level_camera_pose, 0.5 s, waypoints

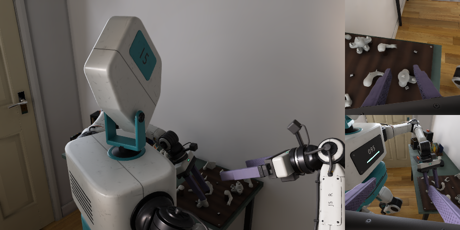R 182 461 739, -70 48 53, 67 18 72, 128. L 119 742 1021, 54 82 -19, -33 0 -94, 53. Camera 1533, 0 37 93, 100 1 0
R546615435430548553567518572128 L530686505554582481467500406053

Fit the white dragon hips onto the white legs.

L530691505553582481466500406053
